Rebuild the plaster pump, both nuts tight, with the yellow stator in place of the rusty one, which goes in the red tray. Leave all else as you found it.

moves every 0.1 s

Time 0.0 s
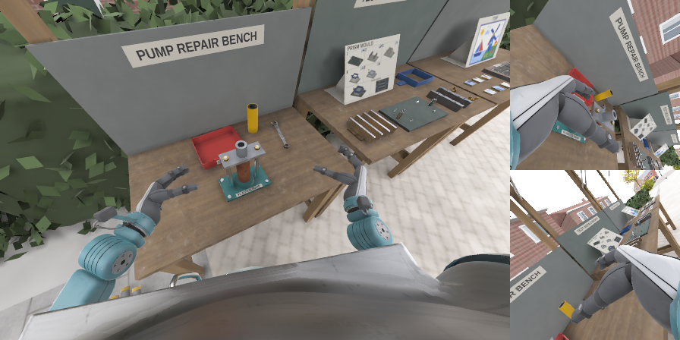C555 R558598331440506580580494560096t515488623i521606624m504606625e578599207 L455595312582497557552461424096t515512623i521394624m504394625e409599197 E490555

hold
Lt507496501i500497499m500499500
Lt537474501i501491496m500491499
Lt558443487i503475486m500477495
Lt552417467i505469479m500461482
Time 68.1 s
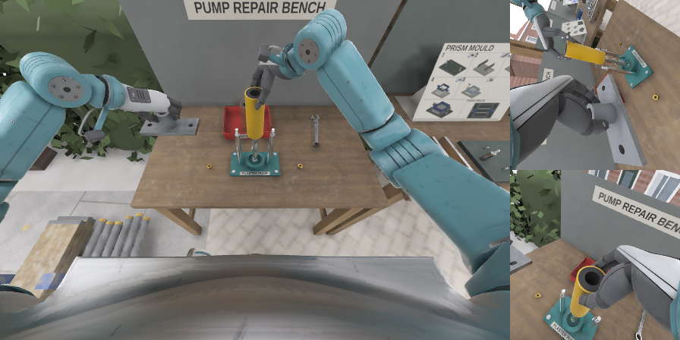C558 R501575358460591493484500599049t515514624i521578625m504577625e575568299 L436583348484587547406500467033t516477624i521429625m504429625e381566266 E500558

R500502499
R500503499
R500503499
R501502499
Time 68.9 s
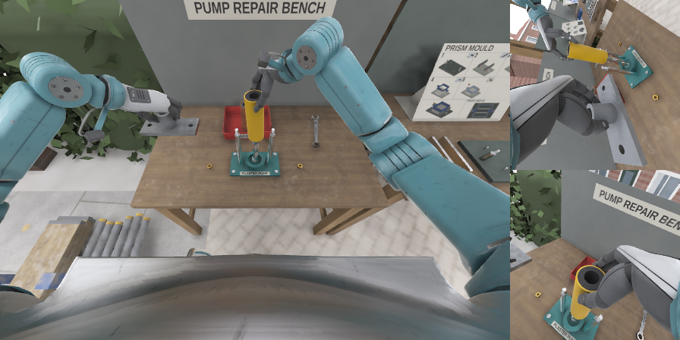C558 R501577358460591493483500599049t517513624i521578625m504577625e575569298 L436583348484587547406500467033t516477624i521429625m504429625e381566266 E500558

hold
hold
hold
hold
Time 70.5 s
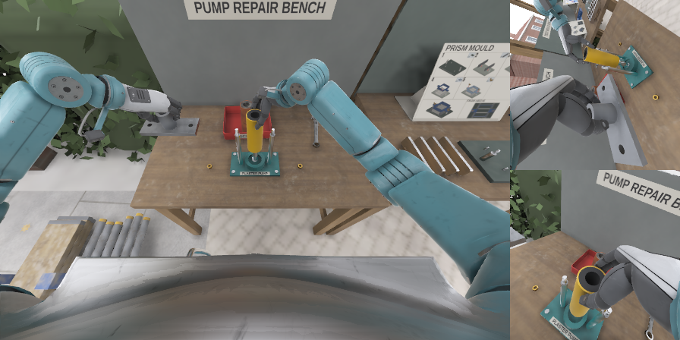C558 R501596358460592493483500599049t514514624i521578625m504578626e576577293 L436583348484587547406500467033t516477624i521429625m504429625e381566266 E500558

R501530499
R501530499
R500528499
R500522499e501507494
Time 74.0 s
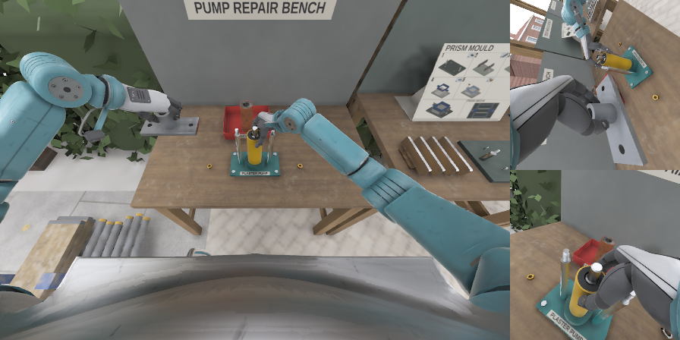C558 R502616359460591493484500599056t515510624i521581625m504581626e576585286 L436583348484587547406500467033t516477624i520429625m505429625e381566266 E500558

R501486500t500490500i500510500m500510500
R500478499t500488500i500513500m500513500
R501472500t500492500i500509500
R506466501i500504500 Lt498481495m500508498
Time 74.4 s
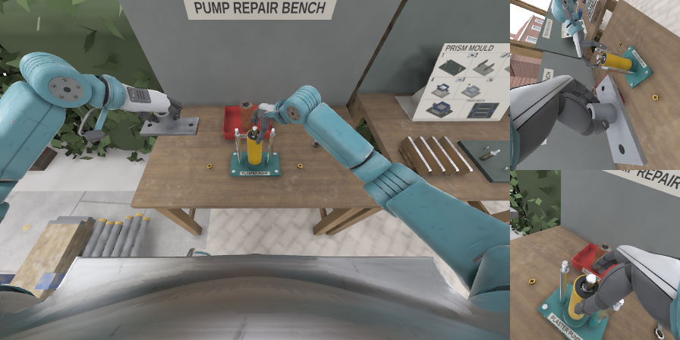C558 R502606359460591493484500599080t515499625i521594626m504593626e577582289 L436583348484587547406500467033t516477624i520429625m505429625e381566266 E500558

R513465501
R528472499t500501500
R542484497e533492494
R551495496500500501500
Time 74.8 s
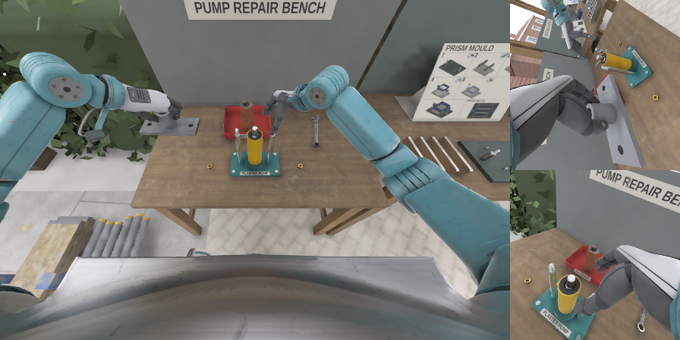C558 R515596358460591493484500599080t515499625i521594626m504594626e585578289 L436583348484587547406500467033t514477624i520429625m505429625e381566266 E500558

R554502495 L503498500
R555506494 L513498501
R554506494499500501500 L527499503
R547505495 L541499505
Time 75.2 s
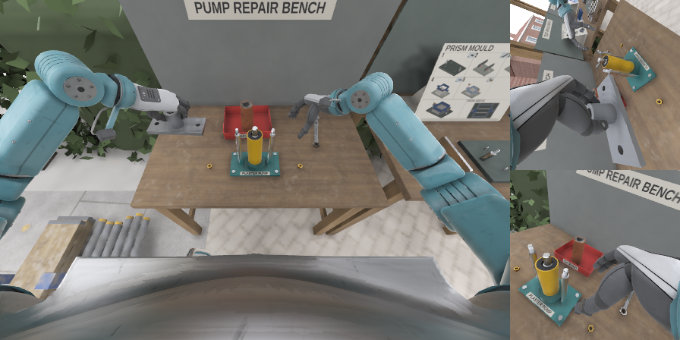C558 R538598356459591493484500599080t515499625i521594626m504594626e601577280 L443583349483587547406500467033t514477624i520429625m505429625e384568270 E500558

R536504496 L550499507
R520502498 L553499507
L553500507499500500500
R501500500 L553500507t501481495
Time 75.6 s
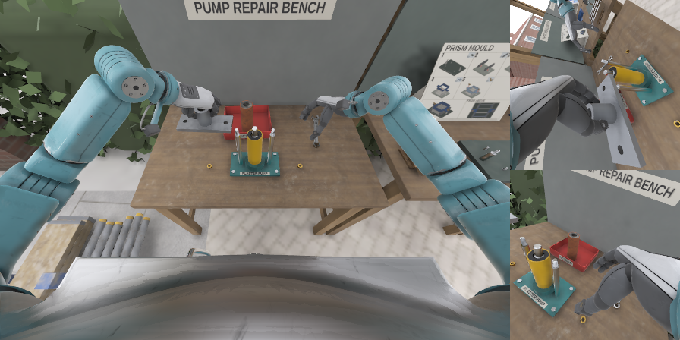C558 R545599355458591493484500599080t515499625i521594626m504594626e607576275 L465584352483587546406500466033t514477624i520429625m505429625e398572283 E500558

L553499508
L554499507500500500500
L554499507
L553499507
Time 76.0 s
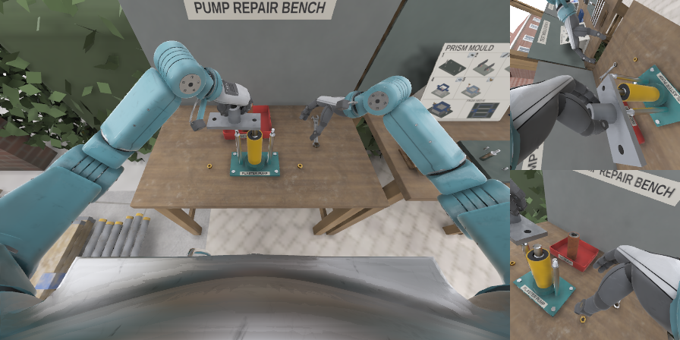C558 R545599355459591493484500599080t515499625i521594626m504594626e607576275 L488584355483587545406499466033t515477624i520429625m505429625e416572293 E500558

L550500506500500500500
L536505504
L520511502
L507512501
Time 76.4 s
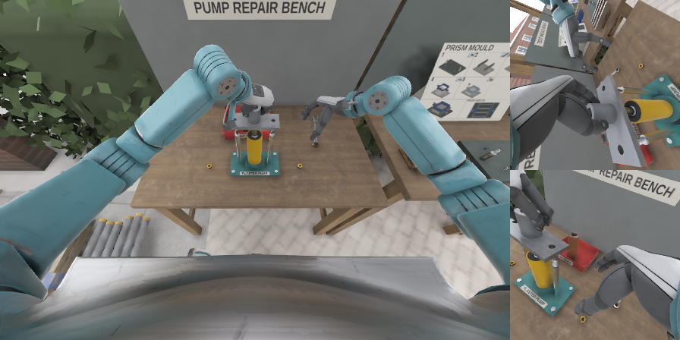C558 R545599355459591493484500599080t515499625i521594626m504594626e607576275 L501587357482588545406499466033t515477624i520429625m505429625e429572297 E500558

L502510500
L501505499
hold
hold
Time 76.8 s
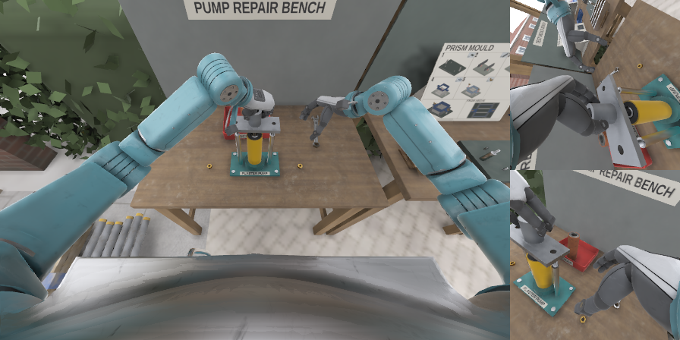C558 R545599355459591493484500599080t515499625i521594626m504594626e607576275 L501590357483588545406499466033t515477624i520429625m505429625e429573296 E500558

hold
hold
hold
R500501500
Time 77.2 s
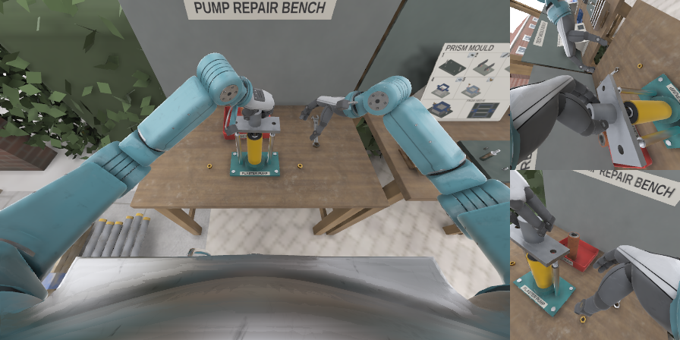C558 R545599355459591493484500599080t515499625i521594626m504594626e607576275 L501590357483588545406499466033t515477624i520429625m505429625e429574296 E500558

Lt502481495i500511497m499509497
hold
hold
L500501499502499499500
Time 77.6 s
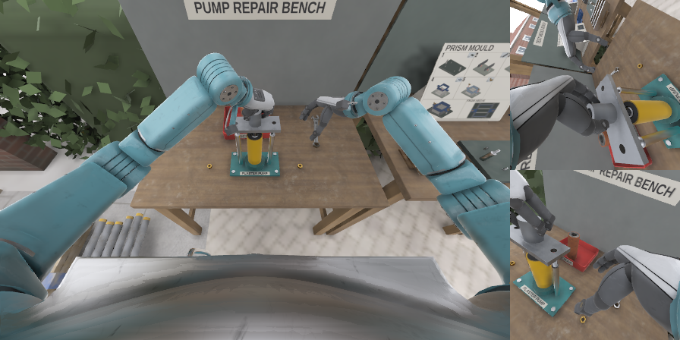C558 R545599355459591493484500599080t515499625i521594626m504594626e607576275 L501590357483587545406499466033t516477624i521429625m504429625e429574296 E500558

L500503499503498499500
L499505499502499499500
L500506499
L500507500
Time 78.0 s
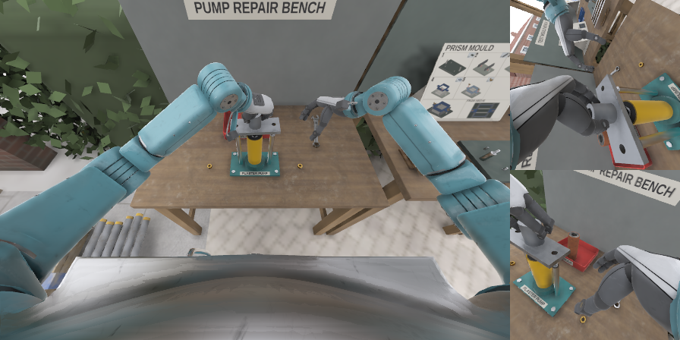C558 R545599355459591493484500599080t515499625i521594626m504594626e607576275 L501593357483587547406501465033t516477624i521429625m504429625e428576295 E500558

L500507500
L500506499
L500506499
Lt499480495i500511498m501508497
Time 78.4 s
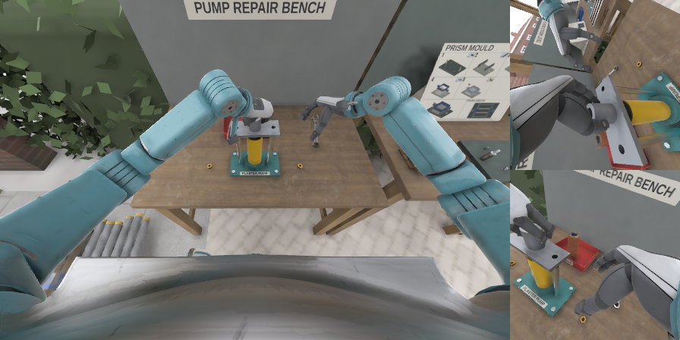C558 R545599355459591493484500599080t515499625i521594626m504594626e607576275 L501596357483587547406501465033t516477624i521429625m504429625e428577294 E500558

hold
hold
hold
hold
L500502500
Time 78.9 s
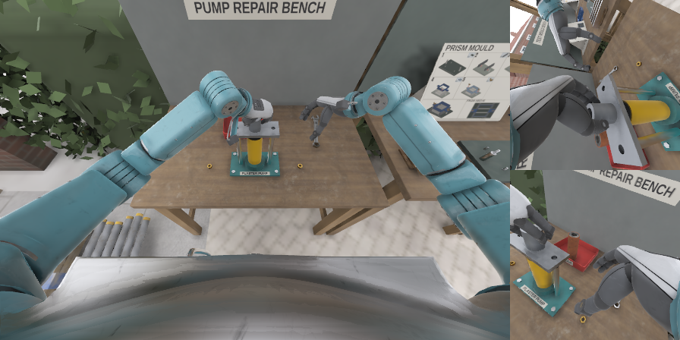C558 R545599355459591493484500599080t515499625i521594626m504594626e607576275 L501596357483587547406501465033t515477624i521429625m505429625e428577294 E500558

L500505500
L500507500
L501507499499500501500
L501507499499501501500
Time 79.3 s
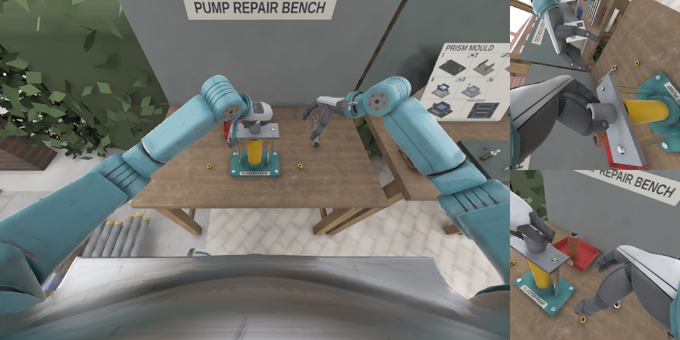C558 R545599355459591493484500599080t515499625i521594626m504594626e607576275 L501599357483587547406500465033t515477624i521429625m505429625e428578293 E500558

L501506499
L500504500
hold
hold
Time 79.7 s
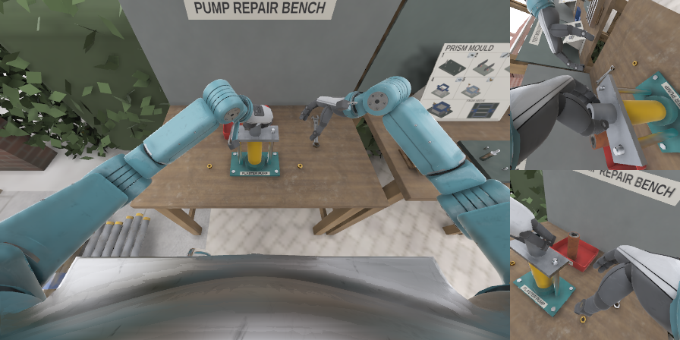C558 R545599355459591493484500599080t515499625i521594626m504594626e607576275 L501601357483587547406500466035t515478624i521428625m505428625e428579293 E500558

L500500500t500485496i500508498m500506498
Lt500495499i500503499m500502499
Lt500501500i500499500m500499500
Lt500501500i500499500m500499500
Lt500502500i500498500m500498500
Lt500502500i500498500m500498500
Lt500506500i500494500m500494500
Lt500510500i500490500m500490500
Li500492500
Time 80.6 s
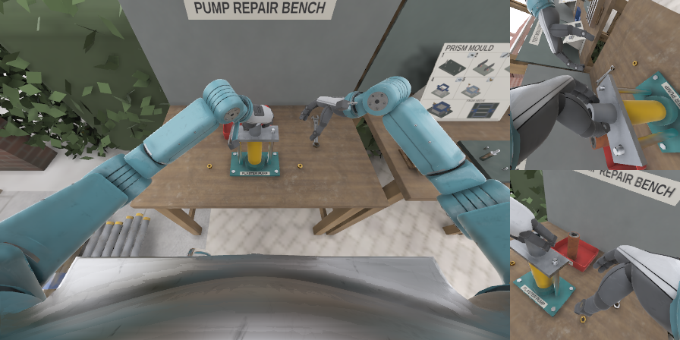C558 R545599355459591493484500599080t515499625i521594626m504594626e607576275 L501601357483587547406500466048t515484624i521422625m505422625e428579293 E500558

hold
hold
hold
L500499500
L500492500
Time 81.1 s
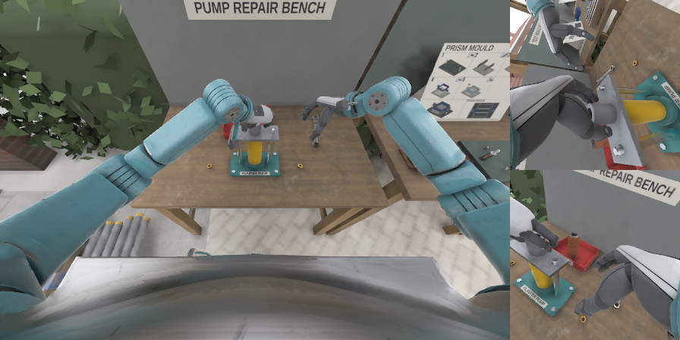C558 R545599355459591493484500599080t515499625i521594626m504594626e607576275 L501601357483587547406500466058t515490624i521417625m505417625e428579293 E500558

L500483500
L500477500
L499476500499499500500
L492478499497496498500
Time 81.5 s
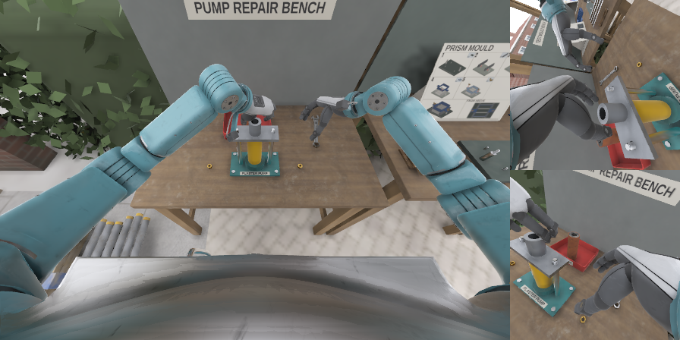C558 R545599355459591493484500599080t515499625i521594626m504594626e607576275 L501592357483587546406500465058t515490624i521417625m505417625e429575295 E500558

L485482499495492496500
L479488499493489494500
L477491499493487494500
L476494499492486493500
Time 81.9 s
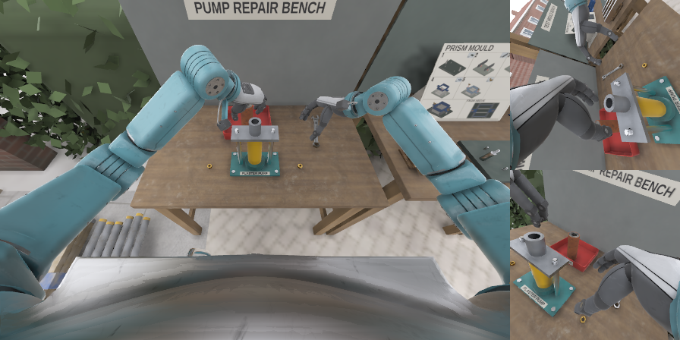C558 R545599355459591493484500599080t515499625i521594626m504594626e607576275 L493587356484592536412503452058t515490624i521417625m505416625e425574295 E500558

L476494499492486493500
L475494499492487494500
L477495499492487494500
L486497499495492496500
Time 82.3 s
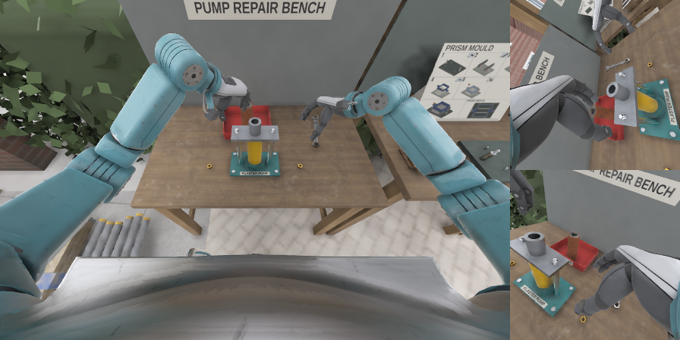C558 R545599355459591493484500599080t515499625i521594626m504594626e607576275 L483584355487597522424505435058t515490624i521417625m505416625e421575294 E500558

hold
L499500500
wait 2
Lt500502501i499496501m500505499
Lt500509501i498489501m500521490
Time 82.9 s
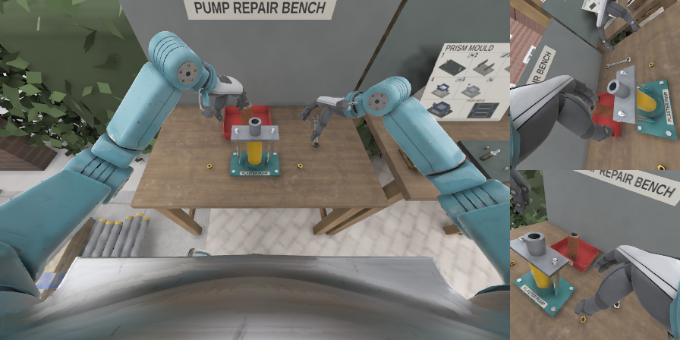C558 R545599355459591493484500599080t515499625i521594626m504594626e607576275 L482584355488597520426505433059t515490624i521416626m505417625e420575293 E500558

Lt500517500i496482500m500534472
Lt500519498i495482497m501533457
Li498488497m500518463
Lt500507498i498494498
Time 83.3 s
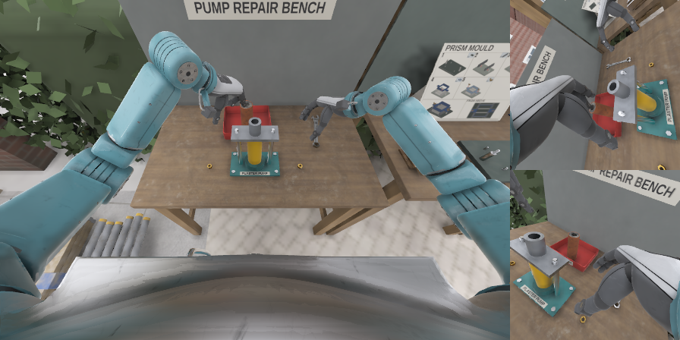C558 R545599355459591493484500599080t515499625i521594626m504594626e607576275 L482584355488597520426505433067t515509624i517399625m505455585e420575293 E500558

Li498496498m501502491
Lm501502495
hold
Lm500500498
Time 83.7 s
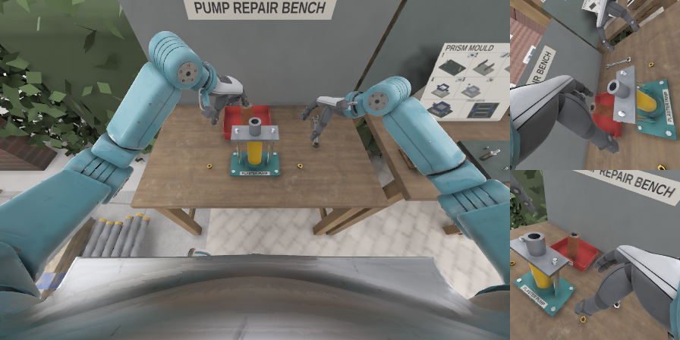C558 R545599355459591493484500599080t515499625i521594626m504594626e607576275 L482584355488597520426505433071t515512623i515395623m506457575e420575293 E500558

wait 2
Rt500498500i499503500m500489498
Rt500494500i497507500m500471487
Rt500490499i495510499m502455466
Rt500491498i495508498m502461455
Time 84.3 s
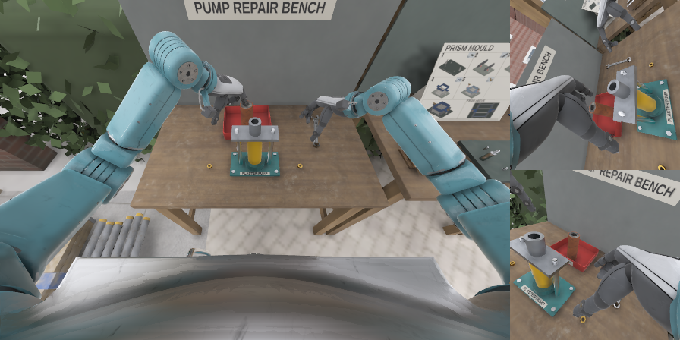C558 R545599355459591493484500599075t515494624i519602625m504565612e607576275 L482584355488597520426505433071t515512623i515395623m506456574e420575293 E500558

Rm502479467
Rt500497499
Rm500498493
Rm500499494
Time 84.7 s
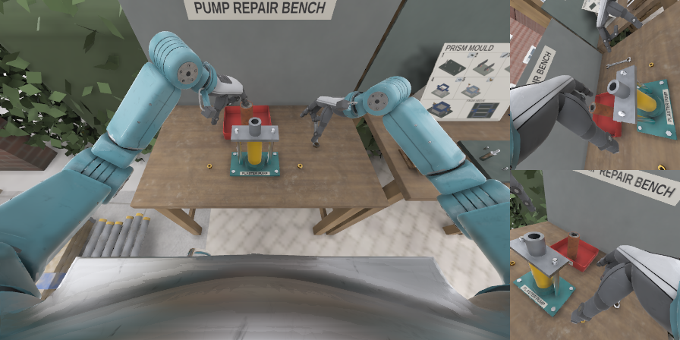C558 R545599355459591493484500599072t515488623i515606624m506544579e607576275 L482584355488597520426505433071t515512623i515395623m506456574e420575293 E500558

hold
hold
hold
R501510500501497498500t500505501i500499500 L490509500498498499500t500496501i500504501
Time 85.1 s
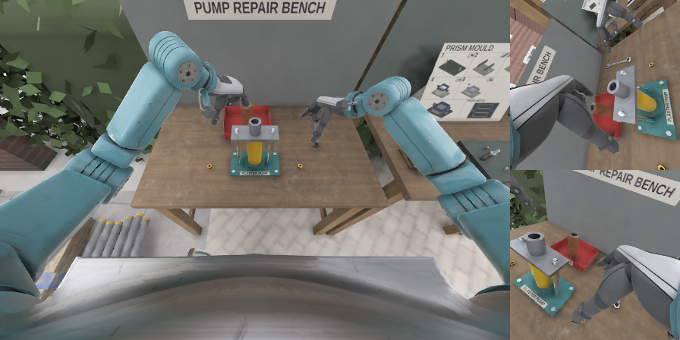C558 R545599355459591493483500599072t515488623i515606624m506543574e607576275 L482584355488597520426505433071t515512623i515395623m506456574e420575293 E500558

R502521500502495495500t500512502i500494502 L478520500496497497500t500488501i500513502
R503531500503493492500t500515501i500489502 L468531501494497496500t500485501i500518496
R504535500504492491500t500514496i500485500 L464537501493496495500t500486496i500516493
R505539500504492491500t500511492i500488497 L466543500494496496500t500488490i500513486
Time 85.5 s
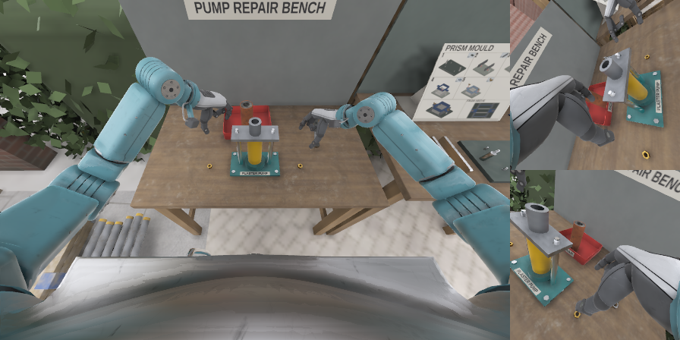C558 R547613355470595493473498596047t515505623i515591625m506543574e606578274 L469598355493599511430503429045t515495623i515415619m506456574e412580286 E500558

R505540499503492490500t500512484i499490491 L470548500496497497500t500487483i501511486
R505540499504491490500t500510486i500490484 L476552500497497498500t500490486i501510490
R504541500504491490500t501511489i501489485 L480553500497498498500t501489491i502509496
R505542500504491490500t501510495i501490490 L482553500497498498500t500496498i500501499
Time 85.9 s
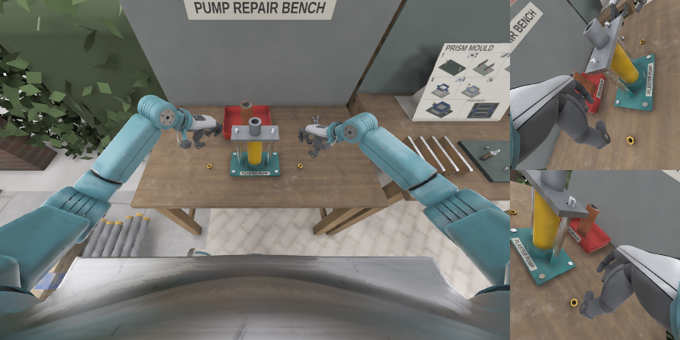C558 R550630355485599495460498592027t516518607i516577609m506543574e604582273 L459620355496600505432502426025t516482607i517427608m506456574e407586277 E500558

R505540500504491490500t500504499i500499498 L481553500497498498500t501491497i501507497m500500498
R504539499504492490500t500505499i501494498m500500499 L481554500497498498500t500497499i500502500m501500500
R504538499503493492500t500499500i500498500m501500500 L483553500497498498500m500500501
R503534499502495494500t501501500i501495500 L486549500498498498500t501499501
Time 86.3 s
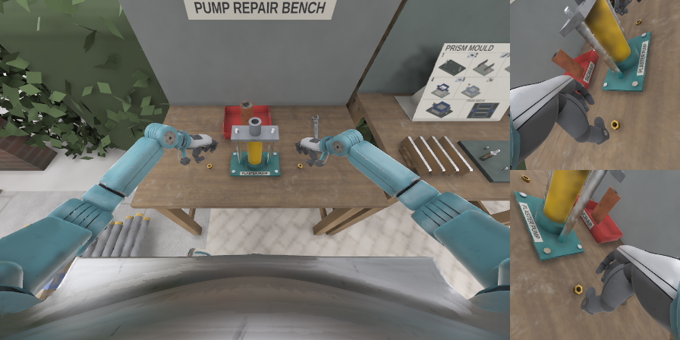C558 R552647355498600499450500587020t516522606i517572607m506543574e600585273 L451642355499600501435500424019t516477606i517430607m506456574e407590272 E500558

R502529500t500501500m500500501 L490544500t500499500i500502500
R500523500501499499500t500501499i501496499 L495535499499499500500t501492498i502509497m500500497
R500516500t501509497i502490496m500500498 L499525499t500499500i500500501m500500499
R500508500t500501500i500498500m500501500 L501512500500500500500i500498501m500500501
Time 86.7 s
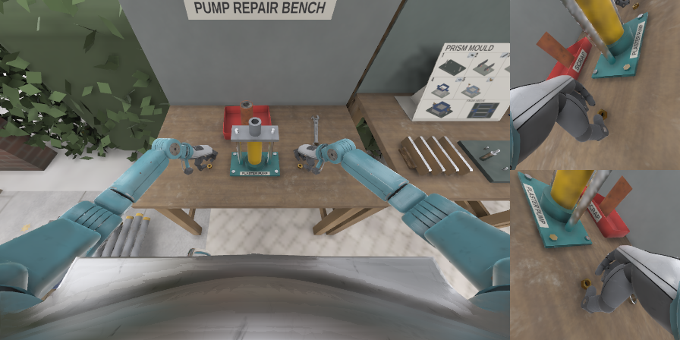C558 R552656355500600500449500586013t517526605i518565606m506543573e596587273 L450656354500600499435499424013t517473606i518434607m506456573e411592271 E500558

R500503500i499502501 Lt500503501m500500502
Rm500500501 L500500500m500500501
Rt500498501 Lt500501500
R500501500 L500501501
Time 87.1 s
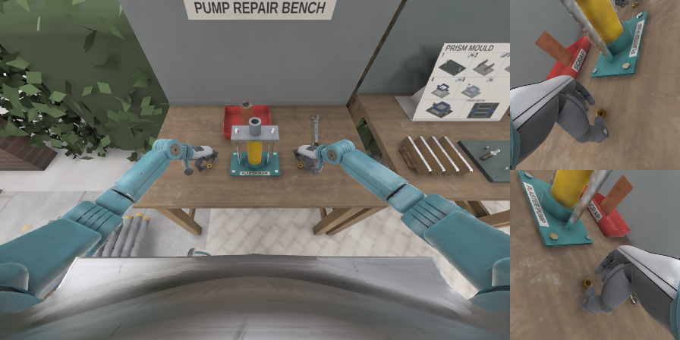C558 R552656355500600500449500586017t517524606i517569607m506543574e596588273 L449656354500600500435500424017t517476606i517430608m506456574e411592271 E500558

R500506501 L499506502500501500500
R499511502 L498511503
R499512502 L498512502
R500509501 L499509501
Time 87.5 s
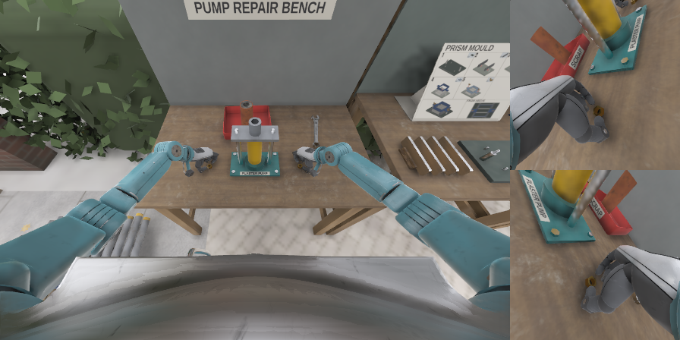C558 R552660355500600500449500586017t517524607i517569607m506543574e594588273 L449660355500600499435500424017t517476606i517430608m506456574e413592272 E500558

R500508500 L500508500
R500507500 L500507500
R500505500 L500505500
hold
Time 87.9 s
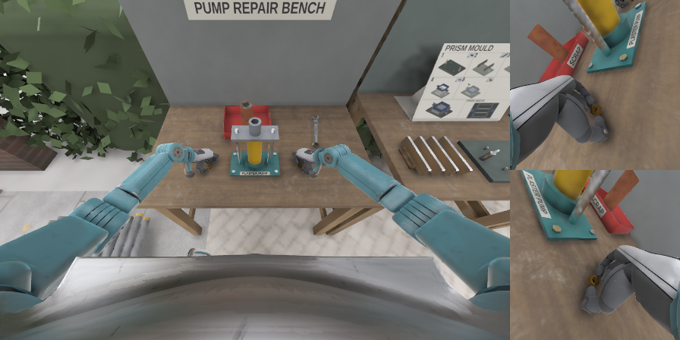C558 R552662356499600500449499586017t517524606i517569607m506543574e592589274 L449662356500600500435500424017t517476606i517431607m506456574e414593273 E500558

Li499499501
Ri500501501
Rt500503500i500498501 Lt500497500i499502501
Rt501505500i501496501 Lt500495500i500504501
hold
Ri501495500 Li501505500
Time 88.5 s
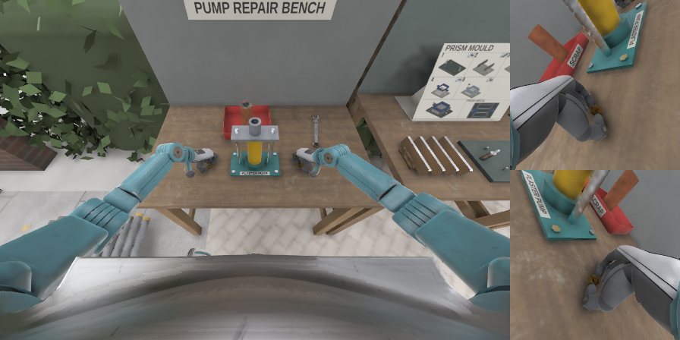C558 R552662356499600501449499586011t517528606i518566608m506543574e592589274 L449662356500600500435500424011t517472606i517434607m506456574e414593273 E500558

Rt500502500i500495500 L499502499t501498500i501505500
Ri500495500
Rt500502500i500496500 Lt500498500i500504501
Rt500503500i500496500 Lt500497500i500504501
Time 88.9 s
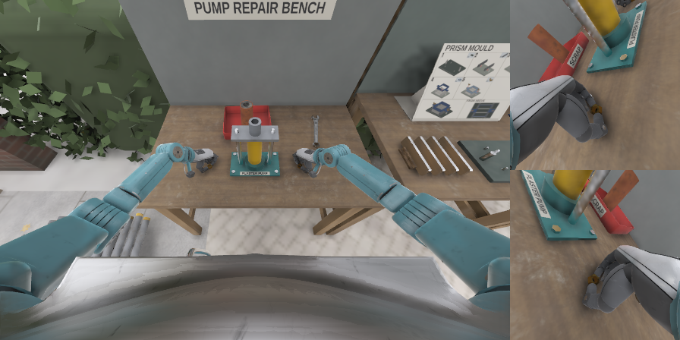C558 R552662356499600501449499586008t517530606i518561607m506543574e592589274 L449662356500600500435500424008t517470606i518438608m506456574e414593273 E500558

Rt500500499i500499500 Lt500501500i499500500
Rt500502499i500498499m500500499 Lt500499499i500502499m500500498
Rt501504498i501496498m500500497 Lt501497498i501504498m500500497
Lt501496498i501504498m500500497
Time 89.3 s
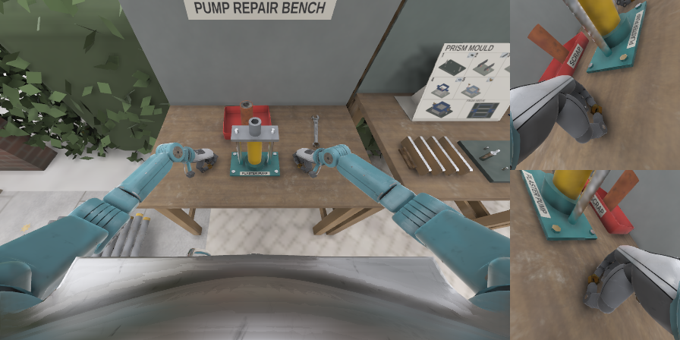C558 R552662356499600501449499586006t518531606i518561607m506543572e592589274 L449662356500600500435500424007t518469606i518439607m506456572e414593273 E500558

Rt501505498i501494498m500500497 Lt501495498i501505498m500500497
Rm500500497 Lt500495498i501506498m500500497
R500501499t500504498m500500497 Lm500500497
R500498499m500500497 L500499499m500500497
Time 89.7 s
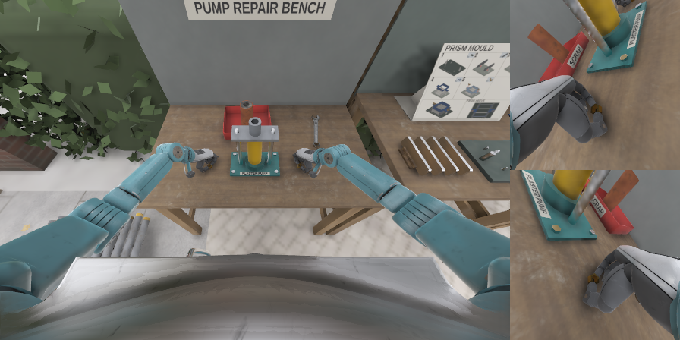C558 R552662356499600500449499586006t518531606i518561608m506543569e592589274 L449662356500600500435500424006t518469606i518439607m506456569e414593273 E500558

R500494499 L500494499m500500497
R500485500m500500497 L500485500
R500477500e511492501 L500476500m500500497
R496467501e513489502 L503467501
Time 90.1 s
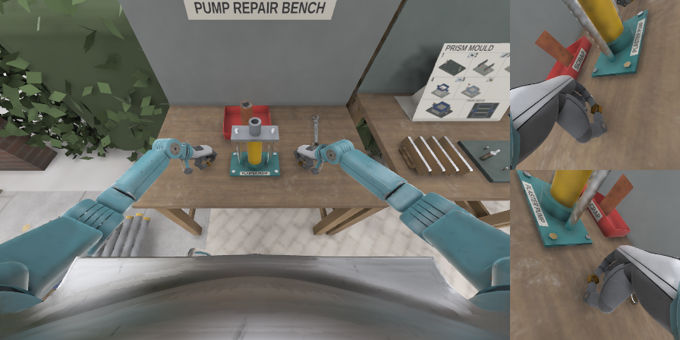C558 R552655356500600500449500586006t518531606i518561608m506543566e595588273 L449655355500600500435500424006t518469606i518439608m506456565e412592272 E500558

R492458501m500501497 L508459501500499500500
R488453501 L511453501500498500500m500499498
R487451501 L514451501500498500500
R485451501 L515451502500498500500
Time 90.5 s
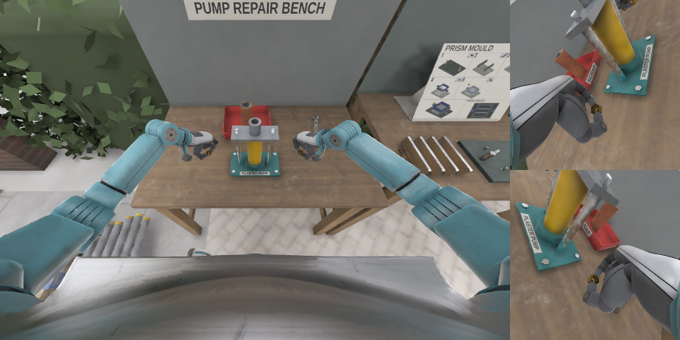C558 R547635356500600501449499586006t518531606i518561608m506544563e600583275 L454635356500600500437500423006t518469606i518439608m506455563e408589273 E500558

R485451502 L515451502500498500500
R485451502 L515450502500498500500
R484450501 L515451502499498499500
R485450501 L515451502499497499500
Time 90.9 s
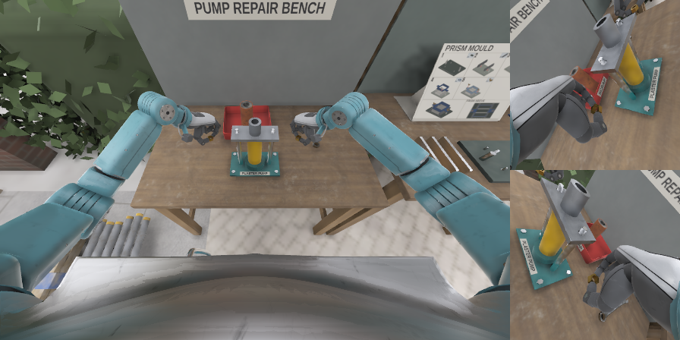C558 R540614356500600501449499586006t518531606i518561608m506544563e600578280 L460614357500600500439500421007t518468606i518439608m506455563e408585279 E500558

R484452501 L517452502500497500500
R477458502499501500500 L524457502500497500500
R468467503 L532467503500496500500
R460486504 L540487504500494500500
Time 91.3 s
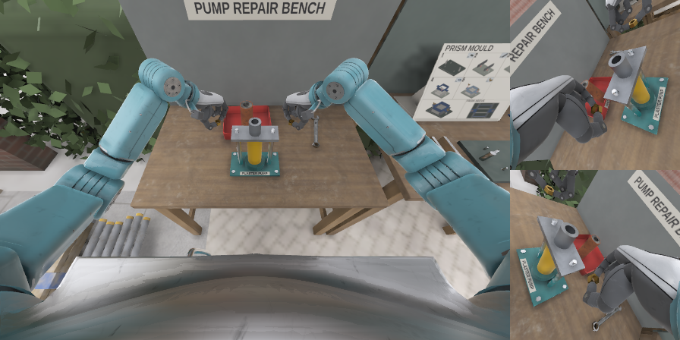C558 R530598358500600500450500586006t518531606i518561608m506544563e594573289 L472598358500600500444500417007t518468606i518439608m506455563e414580287 E500558

R456505503 L543505504500493500500
R466515502 L534515503500495500500
R480517501 L520517502500497500500
R492515501 L508515501
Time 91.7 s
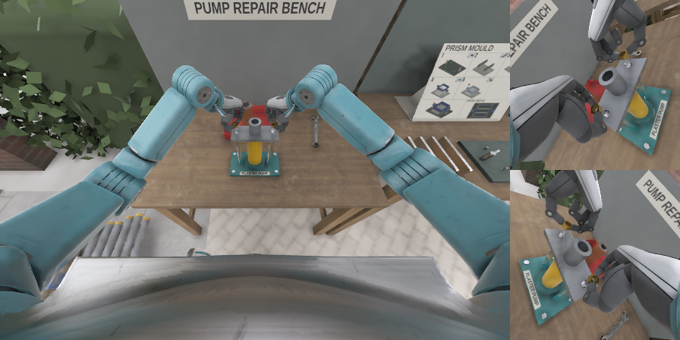C558 R517604358500600499450501586006t518531606i518561608m506544563e583574292 L484604359500600499450499414007t518468606i518439608m506455563e425582290 E500558

R497512500 L502512500
R500506500
hold
L500500500
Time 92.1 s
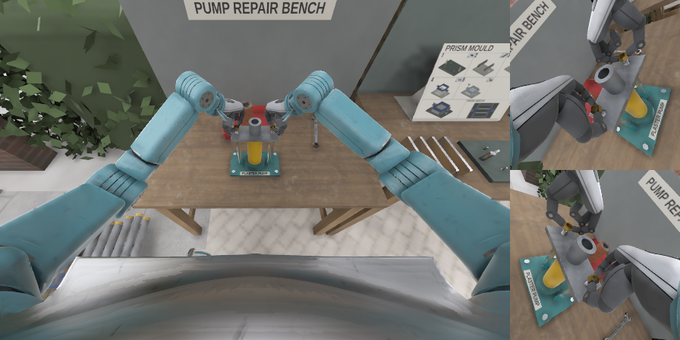C558 R517606358500600500450500586006t518531606i518561608m506544563e583576292 L484606359500600500450500414007t518468606i518439608m506455563e425583289 E500558

R500500500
hold
R501501501501500501500t498504498i501493497m500501500 L500501499501500499500
R502502502501500502500 L500502498503500498500
L500501498
